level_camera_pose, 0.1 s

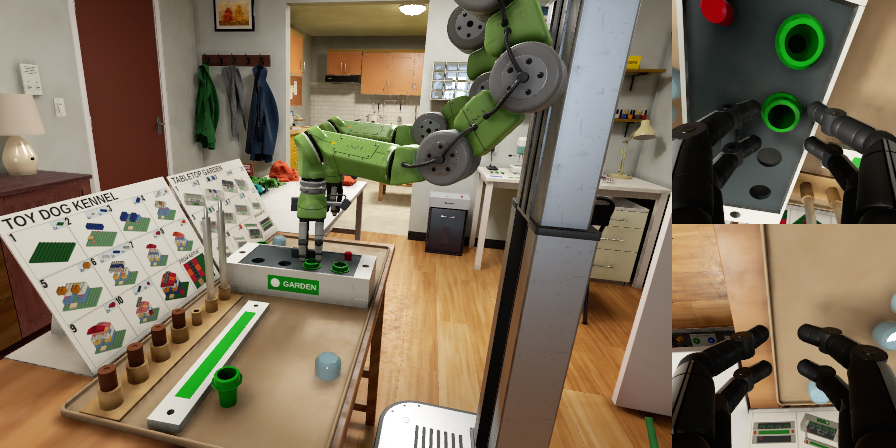R -6 326 1244, 0 100 0, -25 0 -97, 24, tips 18 -20 146, 18 20 147, -18 20 147, -18 -20 146. L -48 339 882, 0 100 0, 1 0 -100, 39, tips 18 28 146, 18 -28 146, -18 -29 147, -18 28 147. Base. Camera 453, 1 29 96, 100 -3 0
R499581561500600500475500403024t500500500i500500500m500500500r500500500 L488585471500600500501500400039t500500500i500500500m500500500r500500500 B500500500

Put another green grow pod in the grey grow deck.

Rt500501500 L486579464500600500501500400040i500499500r500501500
